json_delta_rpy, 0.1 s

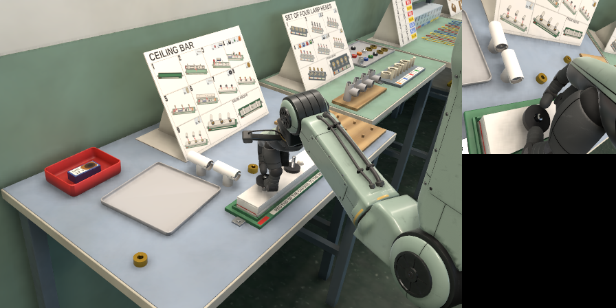R 440 -231 68, 0 0 -100, 66 -75 -1, 19, tips 22 30 129, 23 83 131, 8 54 76, -13 51 68. Base. Camera 57 527 624, 47 -73 -50, -82 -57 7

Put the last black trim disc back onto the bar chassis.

{"arm": {"position": {"x": 0.0, "y": 0.2, "z": -6.7}, "grip": 0.04}}
